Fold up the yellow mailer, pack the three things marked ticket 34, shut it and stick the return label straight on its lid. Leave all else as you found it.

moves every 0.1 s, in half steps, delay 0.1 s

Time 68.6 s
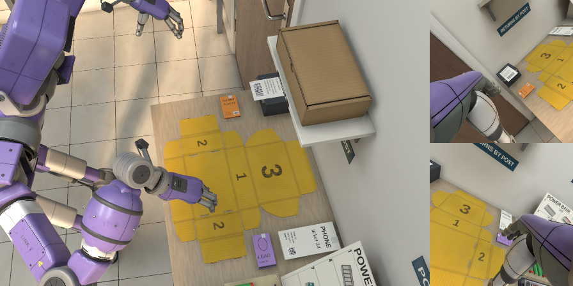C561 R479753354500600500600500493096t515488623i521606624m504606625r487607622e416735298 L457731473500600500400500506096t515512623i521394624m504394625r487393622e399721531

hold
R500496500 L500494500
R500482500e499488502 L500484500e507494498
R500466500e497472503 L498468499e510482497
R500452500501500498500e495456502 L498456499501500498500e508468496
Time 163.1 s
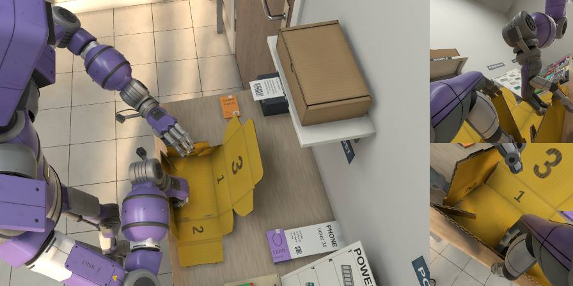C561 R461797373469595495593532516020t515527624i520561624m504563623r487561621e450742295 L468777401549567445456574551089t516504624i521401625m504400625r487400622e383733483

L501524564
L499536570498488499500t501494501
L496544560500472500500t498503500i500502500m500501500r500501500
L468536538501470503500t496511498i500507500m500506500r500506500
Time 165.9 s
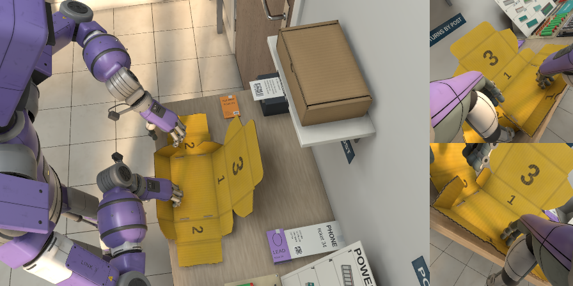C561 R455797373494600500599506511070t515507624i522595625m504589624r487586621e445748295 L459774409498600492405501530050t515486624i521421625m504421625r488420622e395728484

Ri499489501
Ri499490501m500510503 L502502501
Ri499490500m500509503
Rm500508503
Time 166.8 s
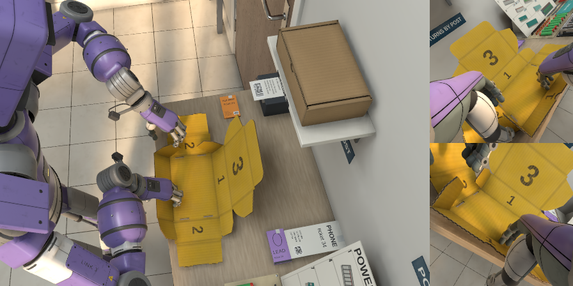C561 R455797373495600500599505511064t515507624i521584625m504590626r487586621e445748295 L459774409498600491405500530050t515486624i521421625m504421625r488420622e395728484

R511460499498502506500m499504501e519482506 L502500501
R515432501499502502500m500497499e527474507
R515414493500496500500m500493498e530466498
R518420479499488497500e524460474
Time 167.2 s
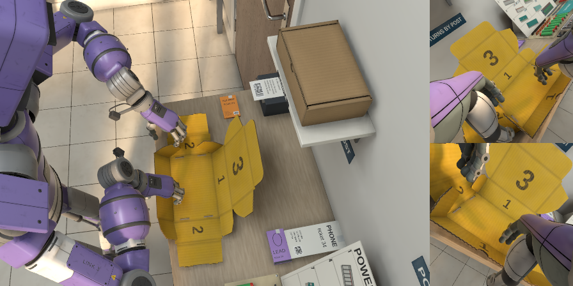C561 R456789372493600499599507510067t515507624i521586625m504593627r487586621e448745296 L459774409498600491405501530050t515486624i521421625m504421625r488420622e395728484

R530446455498476495500m500496499e509448436
R538480437498468493500e489438401 L499500497
R542500428500464494500 L497506490501496503500
R544502428500464494500t500503500i500496500m500496500r501496500 L496508480503490503500
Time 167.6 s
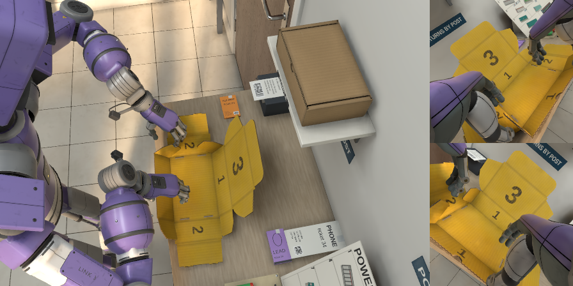C561 R462778364496600498597504524064t515507624i521586625m504587625r487586621e450735284 L459774409498600491405501530050t515486624i521421625m504421625r488420622e395728484

R545502429500464494500t500509500i500490500m500491500r500490500 L495512466505482504500
R545504431500464494500t500511500i500488500m500488500r500488500 L492516455507474504500
R544502428498464493500t500511500i500488500m500488500r500488500 L492520444509468505500
R543502430500466494500t500510500i500488500m500488500r500488500 L489520439508466507500
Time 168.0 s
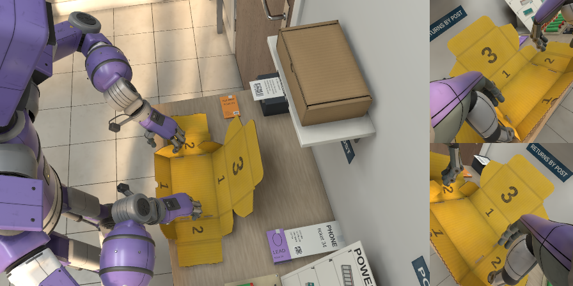C561 R471778350501600497587500549048t515515625i521577625m504579625r487578621e441721264 L458776403496600494402497519050t515486624i521421625m504421625r488420622e400736477

R538500437500468494500t500510500i500495500m500490500r500494500 L490520444508468507500e549560418
R533500446500472494500t500509500i500495500m500495500r500495500 L492516451506472506500e540546425
R523502463499480496500t500504500i500497500m500497500r500497500 L495512466505480504500
R516500478501488498500i500498500 L494506479504488501500
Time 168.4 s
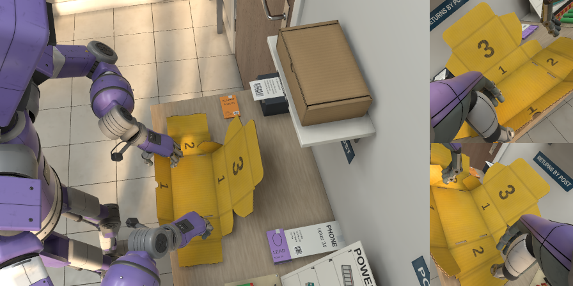C561 R480778337506600497574497567025t515526625i521567625m504566625r487567621e432711254 L456780392492600498400492496050t515486624i521421625m504421625r488420622e410749461

R507502492500494500500t501508498i500495499m500496499
R501500498t500501500i500499500m500499500 L499502497
hold
hold
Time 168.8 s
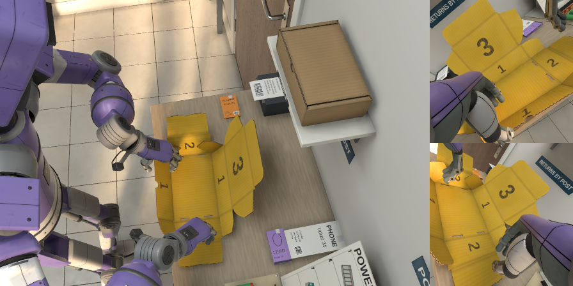C561 R482778334507600498570496571016t516532624i521563625m504563625r487565621e431709253 L455781389492600499401492490050t515486624i521421625m504421625r488420622e411751457

L500500500
Rt500501500i500499500m500499500r500499500
R503502499503500499500t500502500r500495500 L500510500
R503504497508500496500t501514496i499493498m500496499 L500524500501500496500
R508506490516502491500t500503500i500497500m500497500r500498500 L496546499501500492500
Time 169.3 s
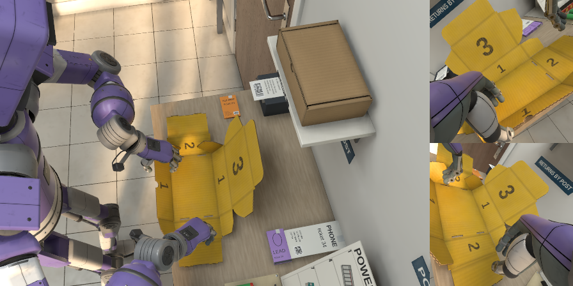C561 R482778334508600499570495571017t515531624i521563625m504563625r487562621e430709253 L455782389492600499401492491050t515486624i521421625m504421625r488420622e411751457

R510510484524502485500t501510497i500495499m500497499r500499500 L496568499500500487500t500499500i500501500m500501500r500501500
R515514482531502483500t499494502i500503501m500500501 L496572499501500490500t500496500i500502500r500502500
R518516483534500480500t500502499i500498499m500499499 L500562500501500492500t500499500i500501500r500501500e480508504
R527518488534494480500t501512495i499492497m500495498 L504542499500500500500t500498500i500501500r500503500e493502502
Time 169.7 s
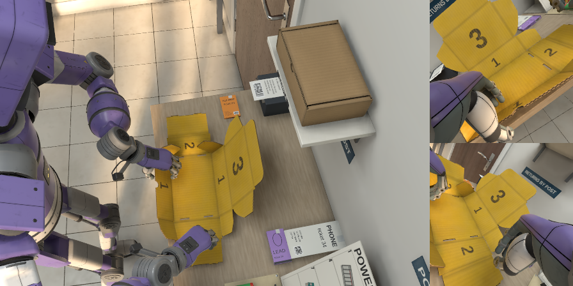C561 R485780332518597516569476568008t515537623i521560625m504560625r487560621e425708250 L455795389499600500400499491047t515484624i521422625m504421625r488421622e405754457

R535522497530486481500t500498500i500501500m499500500 L508526501498500506500t501489499i500506500m500503500r500505500e503498499
R547524504527480482500t500503499i500499500m500499500 L508516501499500515500t500496500i500503500m500504500
R558530509525476481500t500500501i500501501 L506514502499500523500t501491499i500504500m500502500r500505500
R566526512524474481500t501511497i500495498m501497499 L506514502499500529500t501482496i500510499m500505500r500505500
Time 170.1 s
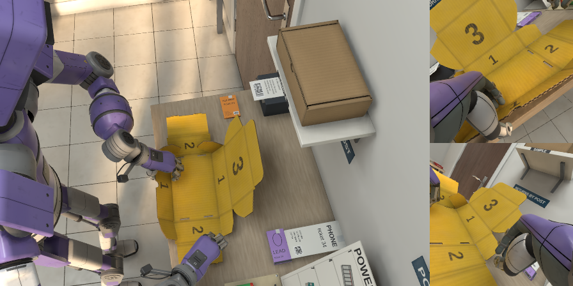C561 R493784332527588538558453567003t516540622i521557624m504558624r487560621e421717251 L457797389496600499401496490036t515478624i521428624m504426624r488426622e405754458

R569526515524472481500t501512496i500494498m500496499 L506516502498500531500t503467488i500517496m500508498
R566524516521472482500t499491503i500503501m500502501 L504516501500502532500t503467486i500519495m501509498
R562524517521474482500 L502514501500502530500t503477490i500516496m501508499
R549518512515480486500 L502512501499500529500t502482492i499514496m500508499r500506501
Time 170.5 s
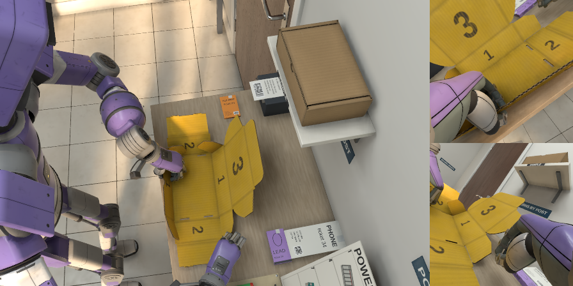C561 R506790336528577557537436568000t515542622i521557624m504557624r487560621e428732261 L459797389478598498403478491004t517456618i521439622m504436622r488431621e410753456

R533514507511486491500i500502501 L504512501497500528500t502484493r500507501
R520508503506492496500 L504512501497500528500t502482491
L501512503497500528500t502483492i500511497m500502500r500500501
L501512503498500525500t502484493i500508498m500500501r499497501
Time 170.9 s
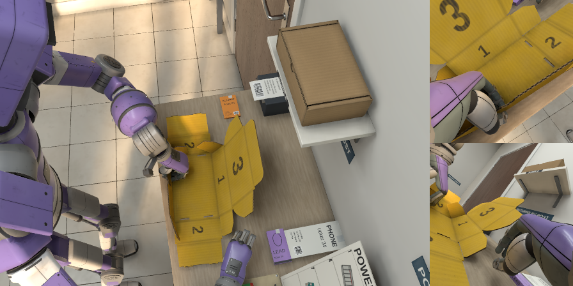C561 R512792338526571566527429565010t515535624i521560625m504559625r487560621e435739272 L460797389463593496408463491001t516457620i520442622m504440621r488438621e415752453

R500500500 L499512502499500521500t502486493i501507498
L497512501499500515500t502485494i500510497m500503501r500503500
L496514501499500510500t501488496i500508498m500502501
Lt501490497i500506499m500500502
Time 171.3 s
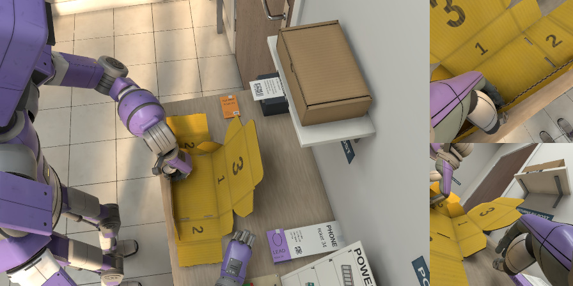C561 R512792338527571565527429566010t515535624i521560625m504559625r487560621e436739272 L461797389455589496411455492001t516459621i520443623m504442622r487439621e418751451

Lt500494498i500503499
Lt500498500i500499500m500496502
R498504506 Lt500502501i500497501m500495503
R492508516 Lt499503501i500496501
R480512527501502498500 Lt499504501i500496502m500494503
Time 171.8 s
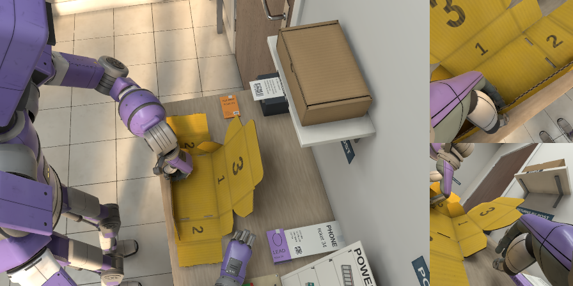C561 R512792339527571565527430566010t515535624i521560625m504559625r487560621e435739272 L461797389454589496411454492004t516462622i520443623m504443622r488441621e418751451

R468510531 Lt499503501i500495502
R455504527500504500500 Lt500502501
R447490518500506500500 Lm500494503
R441486518500508500500 Lt500501500
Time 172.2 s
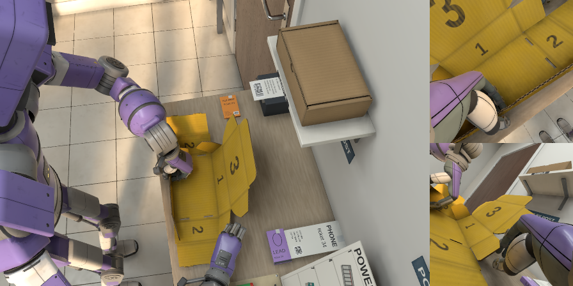C561 R505793344529571565528429565010t515535624i520560625m504559625r487560621e431741270 L461797389454589495412454491009t515467624i520443623m504443622r488441621e418751451

R442486529500508500500i501500500 Li501494502m500493503
R453488539499514502500i501500500
R463492547497522503500
R474498552492528506500 Lt500497499i500496501m500494502
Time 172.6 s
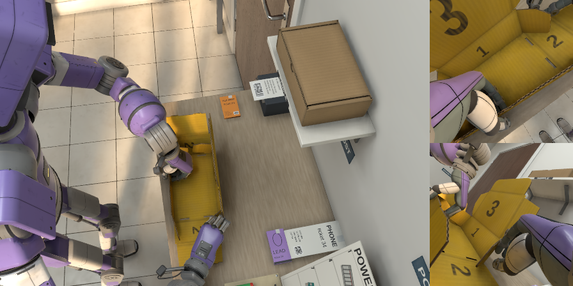C561 R494791350533571562534430563009t515535624i521558625m504559625r487560621e422740264 L461797389454589495412454491011t515469624i521443623m504443623r488441621e418751451

R484502554486530510500 Lt500495499
R495504553483528513500 Lt500495499i500497501m500495502
R503506546483526513500 Lt500492498i500499501m500496502
R508508539485520512500i500502501 Lt500491498i500500501
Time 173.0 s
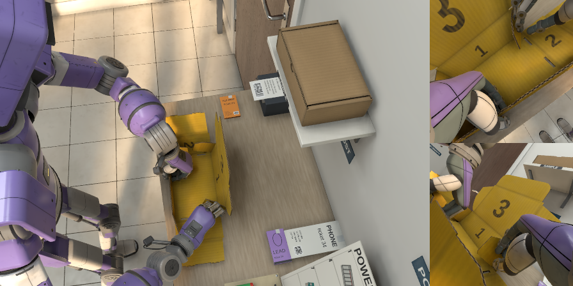C561 R491792360539579547552439560009t515535624i521558625m504559625r487560621e416746267 L461797389454589495412454491008t516466623i521443623m504443622r488441621e418751451

R512510527491514508500 Li500501500m500497502r500501500
R511508517494508504500 Lt500496499
Lt500499500i500499501r500502500
R502502501i500501500 Lt500501501i500498502m500495503
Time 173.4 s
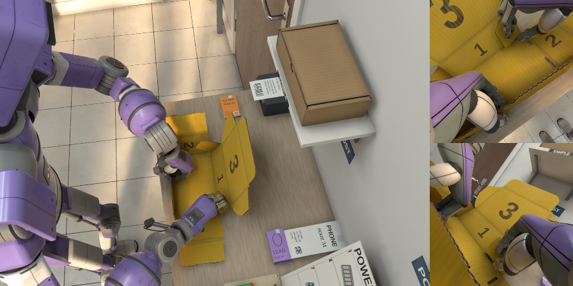C561 R493793364539584538560446559010t515535624i521560626m504559625r487560621e417750272 L461797389454589495412454491003t516461622i521444623m504444622r488442621e418751451

Lt500502501i500497502
Lt500503501
Li500496501
Lt500501500i500495501
R503502499i500500499 Lm500494502
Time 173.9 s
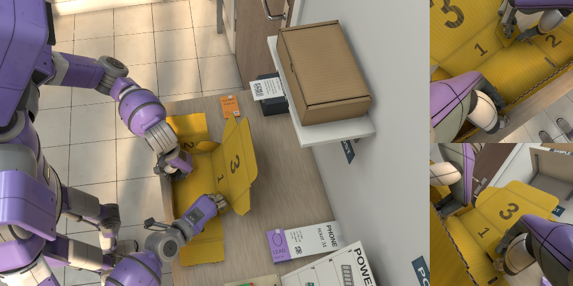C561 R493793364539584538560446559010t515535624i521560626m504559625r487560621e418750272 L461797389454589495412454491008t515466624i521444624m504443623r488443621e418751451

Lt499500500
hold
Ri500500501
hold
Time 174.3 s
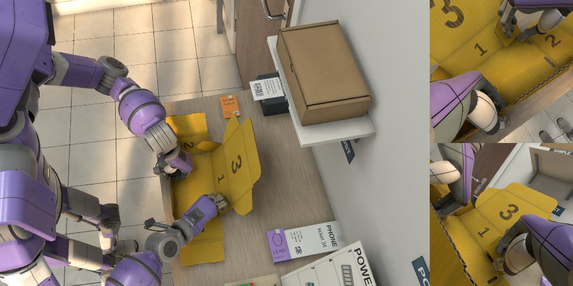C561 R493793364539584538560446559010t515535624i521560625m504559625r487560621e418750272 L461797389454589495412454491010t515468624i521443623m504443623r488443621e418751451

hold
R499498496503496499500i500499500
R498496489506490496500
R495492477509482492500
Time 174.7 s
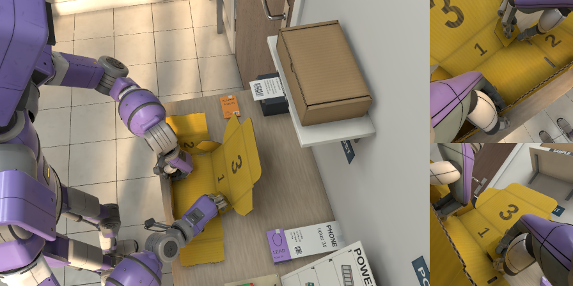C561 R493793364539584539559445559010t515535624i521559626m504559625r487560621e418750272 L461797389454589495412454491010t515468624i521443623m504443623r488443621e418751451

R495492466512476489500 Lt500499500
R500492456517472487500i500501500
R507496449520472486500t500497500i500504500m500503500r500503500e505478480
R516500440516470491500t500491500i500509500m500509500r500509500e519476487 Lt500499500
